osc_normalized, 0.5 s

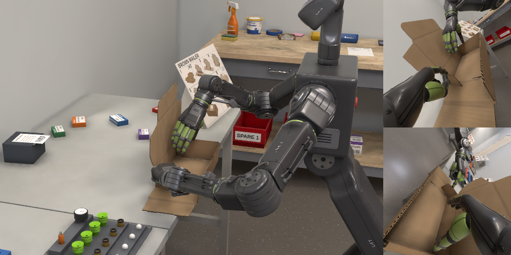R 463 -52 948, 29 0 -96, 6 100 2, 96, tips 15 -12 123, 21 106 124, 4 106 125, -13 107 122, -28 103 103. L 460 184 894, 26 -41 -87, -45 75 -49, 0, tips 33 -78 94, 29 -110 121, 5 -40 64, -10 -38 59, -22 -37 54. Base. Camera -28 1659 1704, 25 -90 -36, -96 -27 1

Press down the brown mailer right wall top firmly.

[0.001, -0.094, -0.059, 0.000, 0.000, 0.000, -1.00, 0.000, 0.000, 0.000, 0.000, 0.000, 0.000, 0.000, 0.000, 0.000, 0.000, 0.000, 0.000, 0.000, 0.000, 0.000, 0.000, -0.002, 0.000, 0.000, 0.000, 0.000, 1.00, 0.000, 0.000, 0.000, 0.000, 0.000, 0.000, 0.000, 0.000, 0.000, 0.000, 0.000, 0.000, 0.000, 0.000, 0.000, 0.000, 0.000, 0.000]
